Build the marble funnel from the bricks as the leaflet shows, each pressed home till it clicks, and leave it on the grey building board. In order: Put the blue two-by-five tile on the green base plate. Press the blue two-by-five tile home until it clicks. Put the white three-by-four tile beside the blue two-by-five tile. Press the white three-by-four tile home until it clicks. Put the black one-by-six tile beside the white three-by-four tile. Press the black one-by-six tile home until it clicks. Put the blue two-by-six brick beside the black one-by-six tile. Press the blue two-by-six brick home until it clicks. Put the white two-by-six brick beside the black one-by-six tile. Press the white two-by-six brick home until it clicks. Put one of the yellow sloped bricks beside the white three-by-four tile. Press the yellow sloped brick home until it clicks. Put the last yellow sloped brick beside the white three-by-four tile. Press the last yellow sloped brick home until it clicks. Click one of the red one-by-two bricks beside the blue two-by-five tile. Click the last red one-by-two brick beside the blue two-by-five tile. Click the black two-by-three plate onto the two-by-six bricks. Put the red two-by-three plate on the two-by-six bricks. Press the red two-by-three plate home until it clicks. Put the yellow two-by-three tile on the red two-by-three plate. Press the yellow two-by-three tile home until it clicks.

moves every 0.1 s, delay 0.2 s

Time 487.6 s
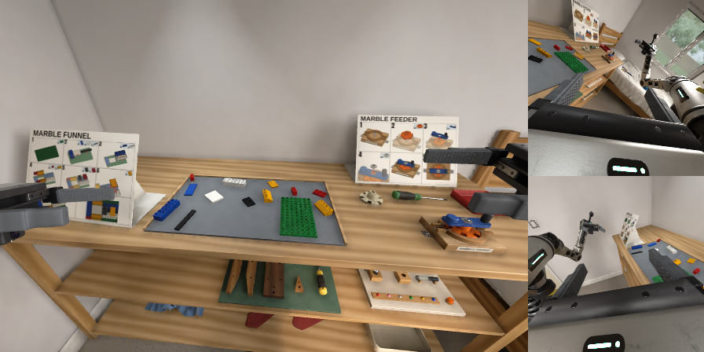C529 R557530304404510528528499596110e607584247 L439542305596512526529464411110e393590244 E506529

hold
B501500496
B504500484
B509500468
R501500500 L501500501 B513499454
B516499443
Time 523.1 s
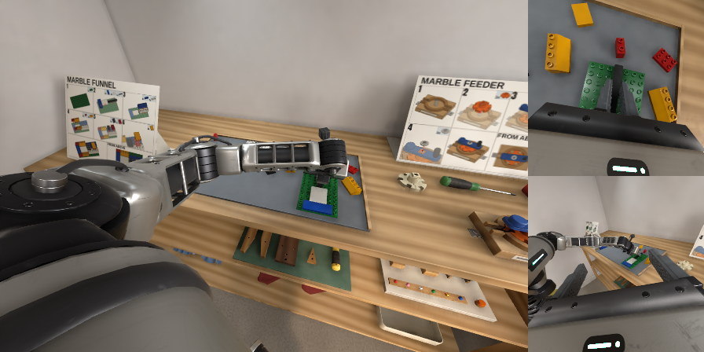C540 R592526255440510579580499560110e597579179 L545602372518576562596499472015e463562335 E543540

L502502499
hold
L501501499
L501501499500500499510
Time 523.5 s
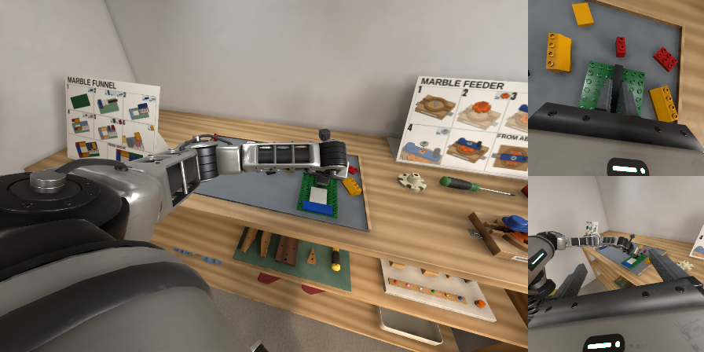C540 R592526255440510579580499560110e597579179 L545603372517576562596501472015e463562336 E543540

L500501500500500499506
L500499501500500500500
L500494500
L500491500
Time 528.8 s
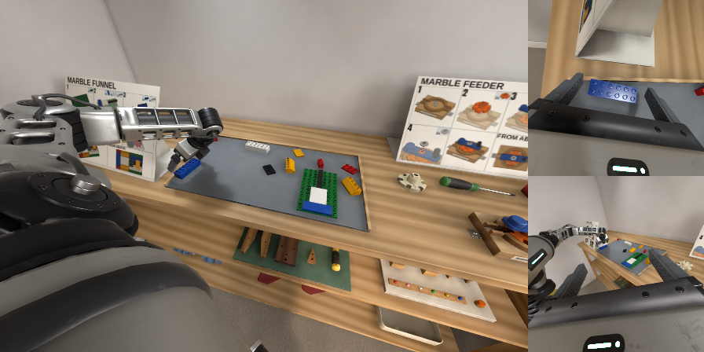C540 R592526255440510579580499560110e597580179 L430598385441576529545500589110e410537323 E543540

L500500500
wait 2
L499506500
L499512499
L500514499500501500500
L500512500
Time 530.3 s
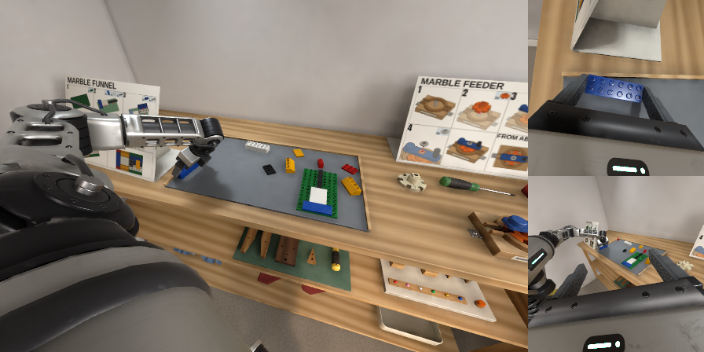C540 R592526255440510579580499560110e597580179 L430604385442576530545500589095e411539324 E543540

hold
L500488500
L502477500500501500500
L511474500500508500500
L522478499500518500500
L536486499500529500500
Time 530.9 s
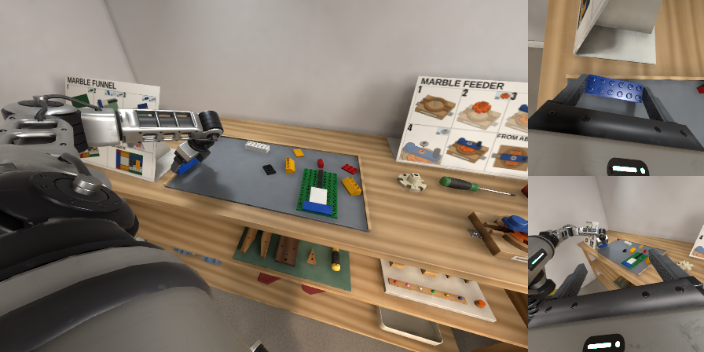C540 R592526255440510579580499560110e597580179 L434595385444576534553500585095e410536323 E543540

L548495499500537500500
L554500497500541500500
L555501496500542500500
L555500495500542499500
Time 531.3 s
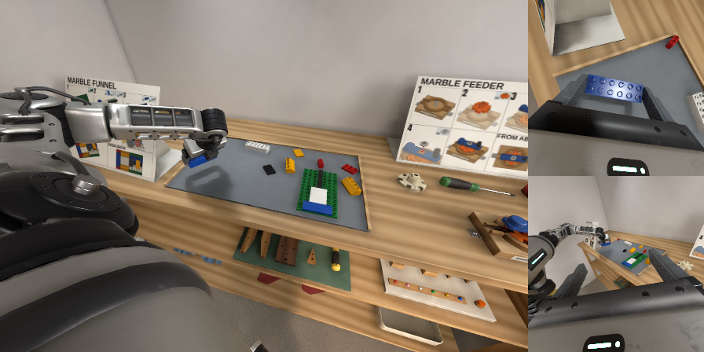C540 R592526255440510579580499560110e597580179 L454593384470575559590501544095e408533321 E543540

L556500494500542499500
L556500493500542499500
L557501492500543500500
L557501493500543500500
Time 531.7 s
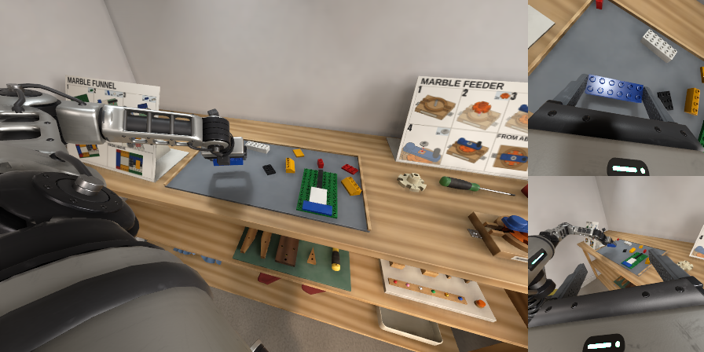C540 R592526255440510579580499560110e597580179 L478593381511576565599501483095e407532321 E543540

L556500493500542499500
L555499493499541499500
L554499494499540499500
L553500494500540499500e524522516
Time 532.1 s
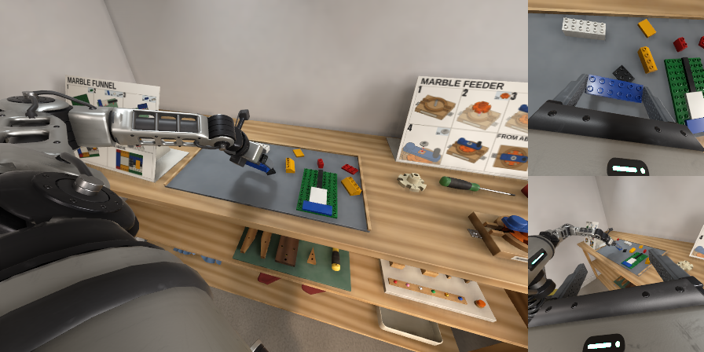C540 R592526255440510579580499560110e597580179 L499593378543576549575500434095e411538323 E543540

L550500493501539500500
L550499492501540500500
L551500491500541500500
L548501491500540500500
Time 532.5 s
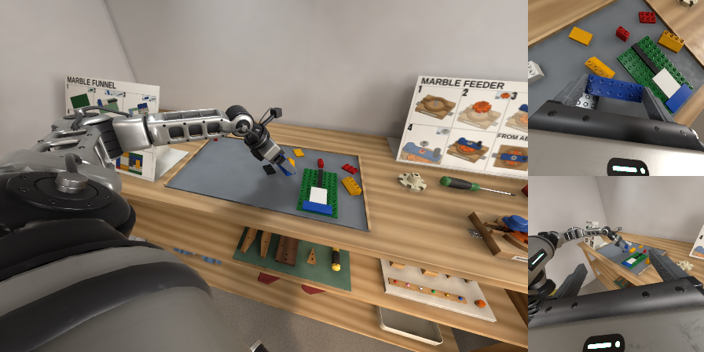C540 R592526255440510579580499560110e597579179 L524593375564576512519500402095e424548331 E543540

L541502491501536500500
L528506493501525499500
L515512497500512499500
L506513499500504500500
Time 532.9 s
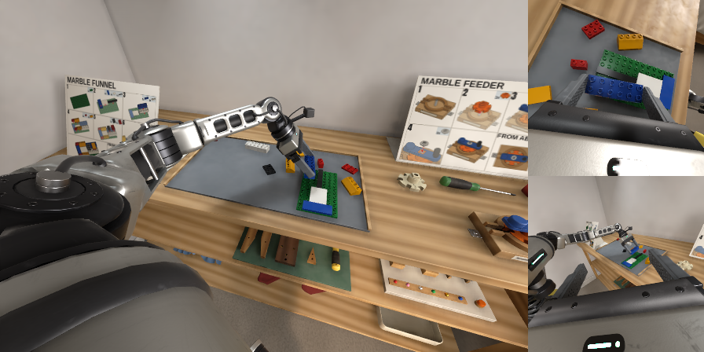C540 R592526255440510579580499560110e597579179 L539594372564575484476500403095e446555337 E543540

L502510500
L500506500
hold
L499501501
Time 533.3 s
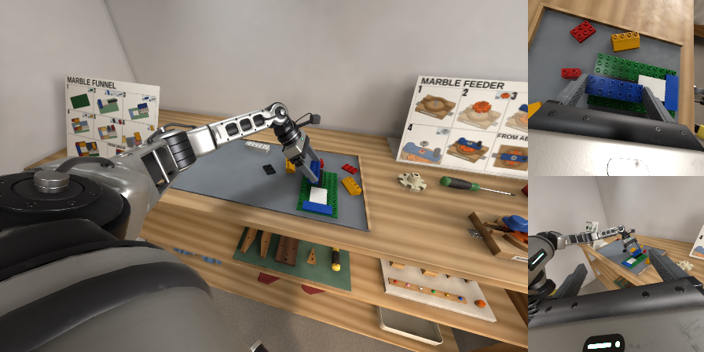C540 R592526255440510579580499560110e597579179 L540598371563575482472500404095e449557337 E543540

hold
hold
L499502500
L498504501
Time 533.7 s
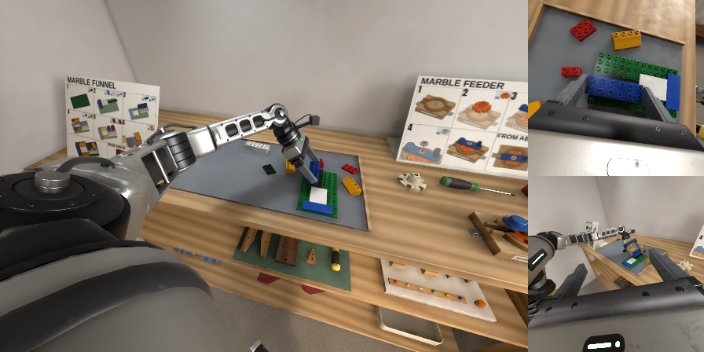C540 R592526255440510579580499560110e597579179 L540598372563575482472500404095e449557337 E543540

L498505501
L499504500
L500504500
L501504500
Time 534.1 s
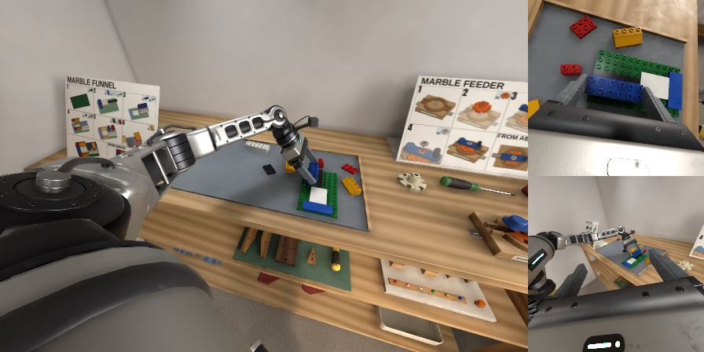C540 R592526255440510579580499560110e597579179 L540600372563575482473500404095e449558336 E543540

L501503498
L501502497
L501502497
L500502498500500500510
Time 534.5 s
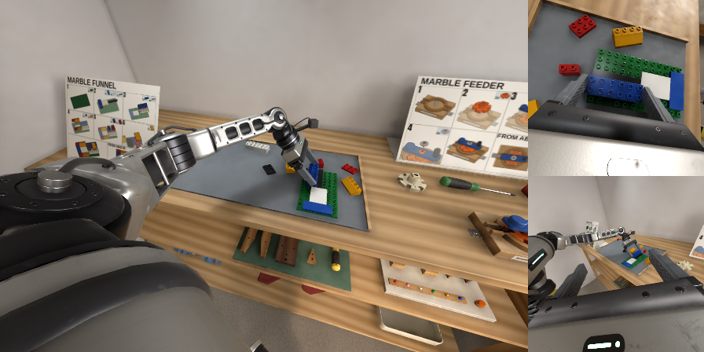C540 R592526255440510579580499560110e597579179 L540601371563575482473500404095e449558336 E543540

L500502499500500500506
L500499500
L501490501
L500483501
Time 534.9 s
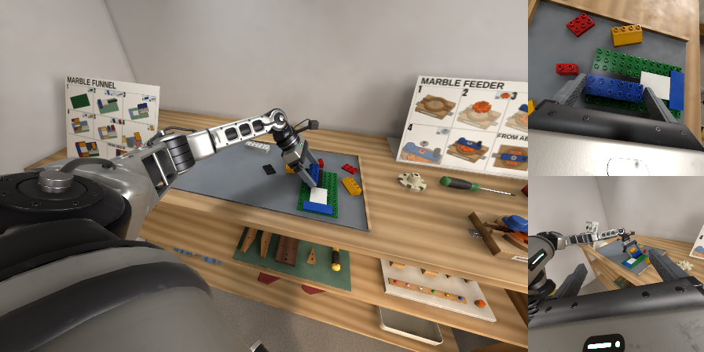C540 R592526255440510579580499560110e597579179 L540601371563575482472500404101e448558336 E543540

L500485501
L499492501
hold
L500499500
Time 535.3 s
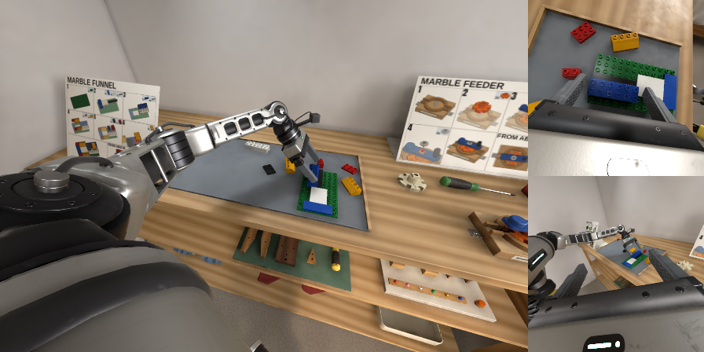C540 R592526255440510579580499560110e597579179 L540596371563575482473500404101e448556337 E543540

L500500500500500500460
L500500500500500500460
L500500500500500500460
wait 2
L500500500500500500460
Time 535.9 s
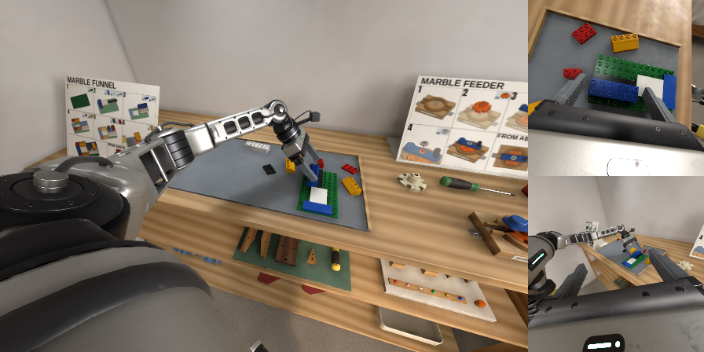C540 R592526255440510579580499560110e597579179 L540596371563575482473500404093e448556337 E543540

L500500500500500500460
L500500500500500500460
L500500500500500500476
hold
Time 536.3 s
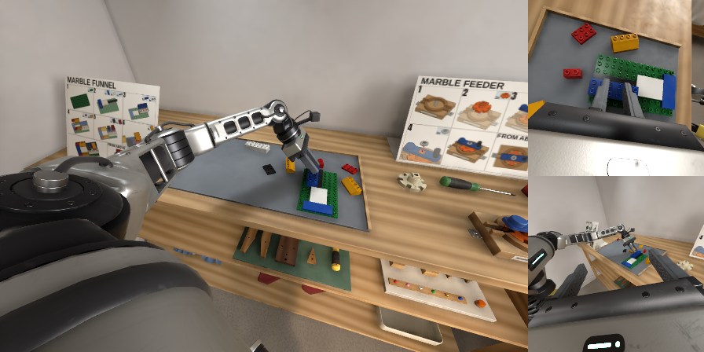C540 R592526255440510579580499560110e597579179 L540596371563575482473500404013e448556337 E543540

hold
L500502500
L500505500
L500506500
L500506500
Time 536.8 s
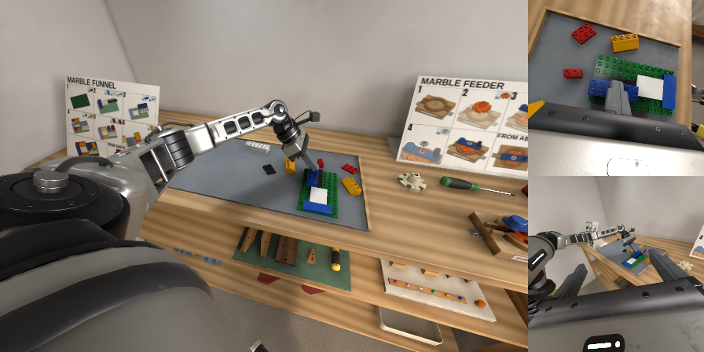C540 R592526255440510579580499560110e597579179 L540596371563575482473500404000e448557337 E543540

L499509499500500501500
L499513499500500502500
L498517498500500504500
L496522497499501505500
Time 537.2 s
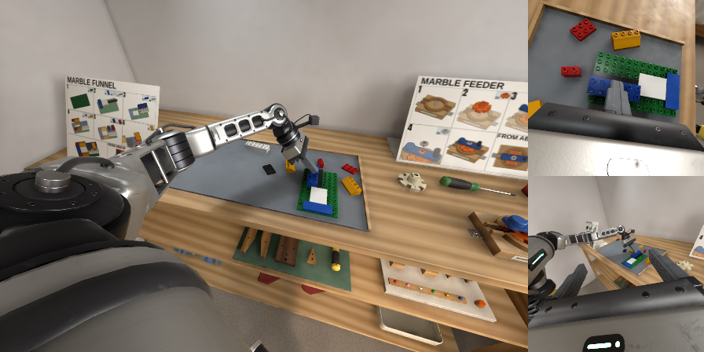C540 R592526255440510579580499560110e597579180 L540598371563575482473500404000e449557337 E543540

L496527497499501506500
L495530496499501506500
L494529496
L494529496499501506500
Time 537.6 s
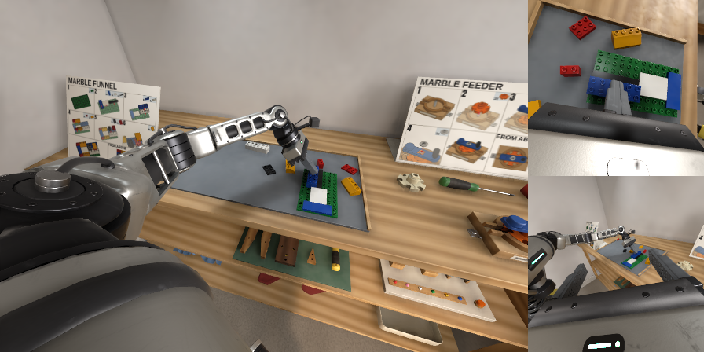C540 R592526255440509579580498560110e597580180 L540600372562576483473500404000e450558337 E543540

hold
hold
L497513498500501503500
L499498500500500501500
L498488502500499500500
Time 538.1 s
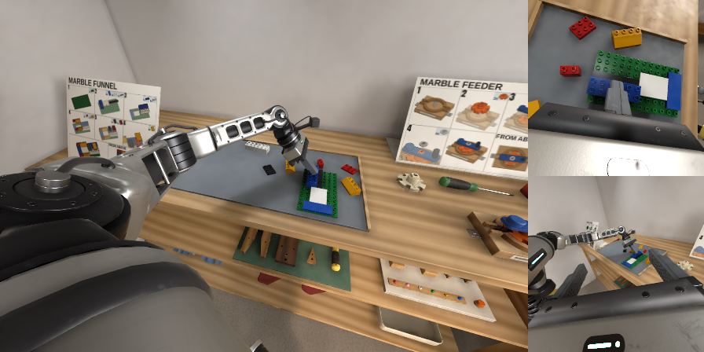C540 R592526255440509579580498560110e597580180 L540599372562576483473501404000e449558337 E543540

L495480506501496500520
L484484518501485500500
L472493532500473499540
L462499542500466499540
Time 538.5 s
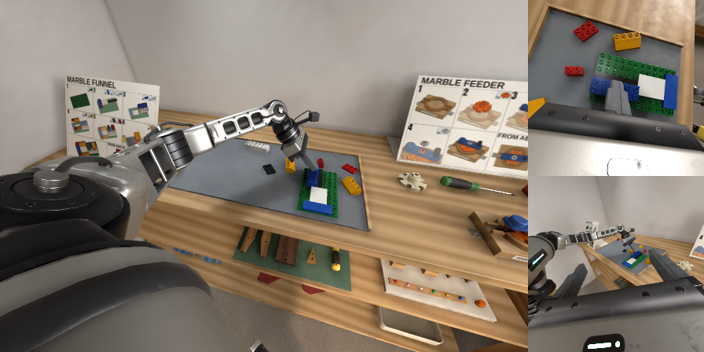C540 R592526255440510579580499560110e597579179 L538594373563576487478501402000e444555337 E543540

L458500547500462499540
L456500548501460499540
L454500548501460498540
L453500548501460498528
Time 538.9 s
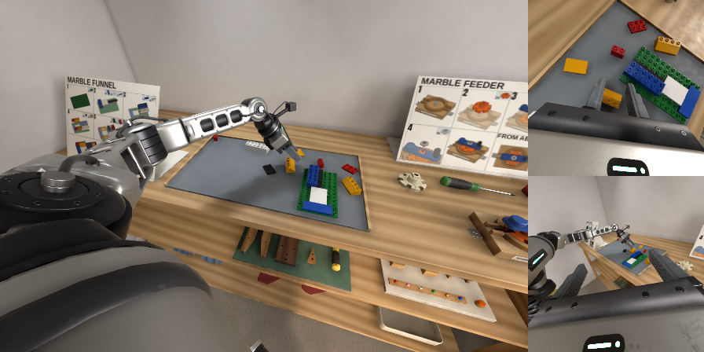C540 R592526255440510579580499560110e597579179 L522593392563575520530501405054e431551334 E543540

L453501546500461499526
L457501541500464499500
L463501534501469499503
L475505523501479499500
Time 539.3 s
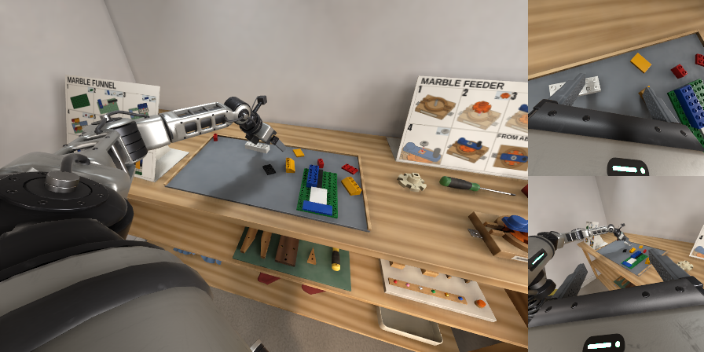C540 R592526255440510579580499560110e597579179 L502593412543574552577501436106e427548332 E543540

L487509513500489500500
L494511505500495500500
L498508501
L500505500
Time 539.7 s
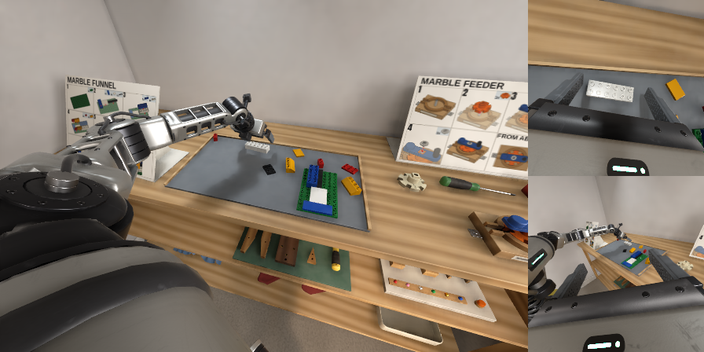C540 R592526255440510579580499560110e597579179 L492596420528573563591500460109e429550333 E543540

hold
hold
hold
L500506499
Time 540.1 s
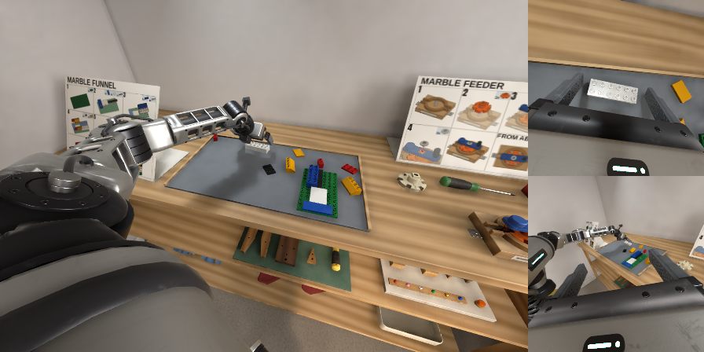C540 R592526255440510579580499560110e597579179 L492597421528573563592500460109e429550333 E543540

L500512499
L500515500499500500500
L500513500
L500508500
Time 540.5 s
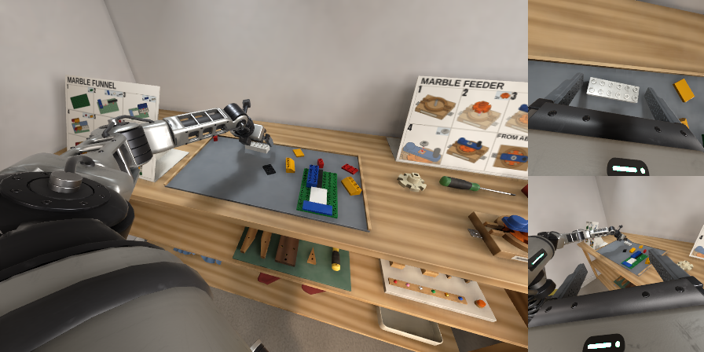C540 R592526255440510579580499560110e597579179 L492601420528573562592500460109e429552333 E543540

hold
hold
L500500500500500500475
hold
